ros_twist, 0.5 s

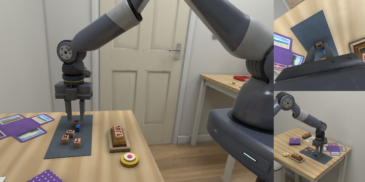R 573 -249 40, -1 0 -100, -98 21 1, 32. Camera 540 346 322, -28 -91 -30, -96 27 6

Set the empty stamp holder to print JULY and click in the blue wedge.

twist: {linear: {x: -0.001, y: -0.001, z: -0.022}, angular: {x: 0.00, y: 0.00, z: 0.00}}
gripper: {position: 0.032}
